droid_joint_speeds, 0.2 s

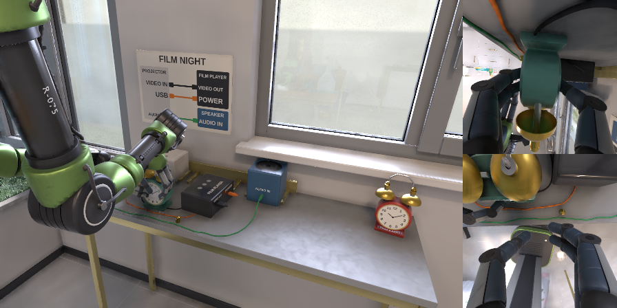R joints -16 3 98 40 -92 94, 473 -30 112, 11 4 -99, 25 -97 -1, 28, tips 0 -23 145, 12 22 146, -12 22 147. L joints 5 0 71 83 -40 156, 537 63 66, 16 -90 -42, 98 18 0, 44, tips 0 30 145, 12 -30 146, -12 -30 146. Torso joints 696. Base. Camera -94 -657 578, 78 49 -38, 54 -84 2

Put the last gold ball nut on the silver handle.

[0.28, 0.35, -0.71, -0.03, -0.34, -0.55, 0.78, 0.000, 0.000, 0.000, 0.000, 0.000, 0.000, 0.000, 0.000, 0.000, 0.00, 0.00, 0.01, 0.00, 0.00, 0.00, 0.77, 0.000, 0.000, 0.000, 0.000, 0.000, 0.000, 0.000, 0.000, 0.000, 0.000, 0.000, 0.000, 0.00]
